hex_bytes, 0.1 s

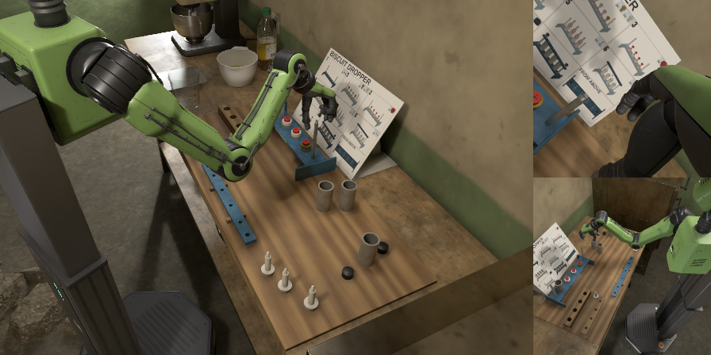R 152 711 1045, 9 98 -18, 80 4 59, 63, tips 15 8 124, 24 86 126, 6 86 125, -10 41 66. Base. Camera 969, 0 66 75, 100 0 0

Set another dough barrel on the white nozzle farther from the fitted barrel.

80080080080080080058980080080080080080080080080080080080080080075E
